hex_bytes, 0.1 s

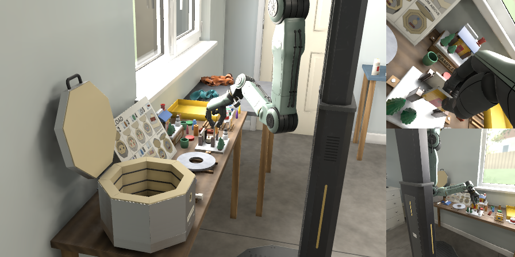R 117 730 1853, 2 98 21, -95 -4 30, 2, tips 19 45 148, 31 66 150, 9 67 149, -13 51 67. Base. Camera 846, 0 38 93, 100 -1 0

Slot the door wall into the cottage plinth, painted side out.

81A7FA87A800800800FFF800800800800800800800800800800800800800800800
